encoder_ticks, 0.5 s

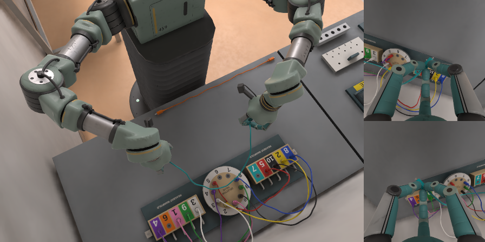R joints 120 43 -116 87 148 -100 27, 531 -271 1054, -2 12 -99, 74 66 7, 7, tips 0 -16 147, 9 2 144, -9 2 144. L joints 111 15 -105 73 148 -99 42, 564 43 1053, -2 -12 -99, -73 68 -6, 7, tips 0 16 146, 9 -2 143, -9 -1 143. Torso joints 343. Base. Camera 716 -299 1868, -30 17 -94, 48 88 0
3409,2542,730,3039,3733,907,2352,7,0,-16,147,9,2,144,-9,2,144,3315,2218,850,2873,3731,918,2520,7,0,16,146,9,-2,143,-9,-1,143,343,0,0,2048

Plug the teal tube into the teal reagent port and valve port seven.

3406,2509,801,3116,3585,1188,2522,0,0,-15,146,-2,0,139,2,0,137,3316,2299,903,2929,3561,1143,2583,0,0,15,146,-3,1,136,3,1,136,344,0,0,2048
